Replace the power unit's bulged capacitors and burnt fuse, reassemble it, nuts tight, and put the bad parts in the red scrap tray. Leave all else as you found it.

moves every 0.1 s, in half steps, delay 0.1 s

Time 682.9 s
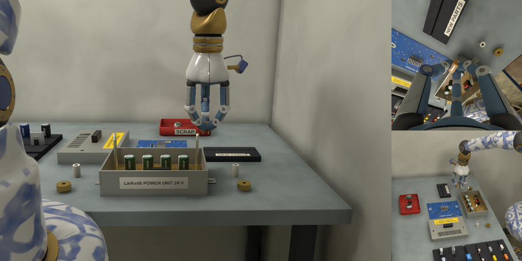C515 R503543421500600504504504400004t500484649i506503645m494503645e448443371

R416494435
R417498434496500500500
R418506436
R420516439496500500500
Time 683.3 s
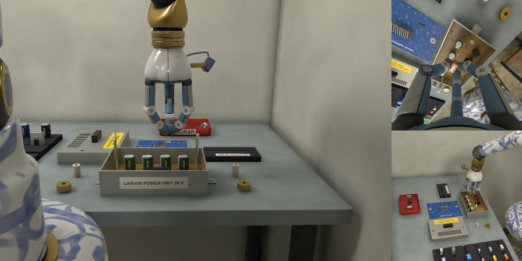C515 R485541407501600503505503400004t500484649i506503645m494503645e441433353

R436532451
R456542467497500502500
R478538485
R493528495
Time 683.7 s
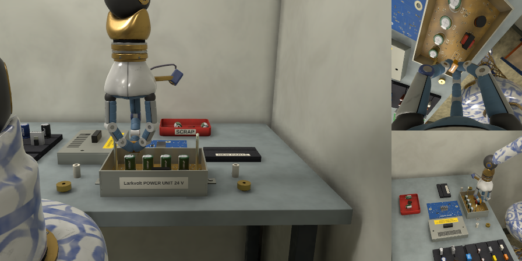C515 R471548396500600501505501400004t500484649i506503645m494503645e440430344

R500514500
hold
hold
hold
